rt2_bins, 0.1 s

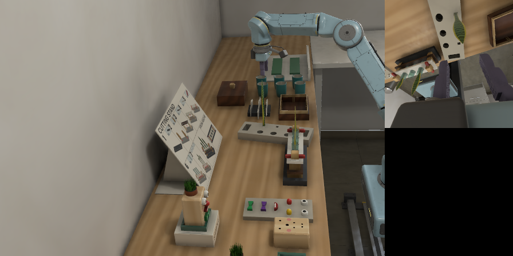R 553 -306 292, 0 1 -100, -19 -98 -1, 42. Camera 439 1421 959, 22 -86 -46, -98 -19 -11

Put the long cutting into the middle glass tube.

0 130 125 124 128 128 128 106
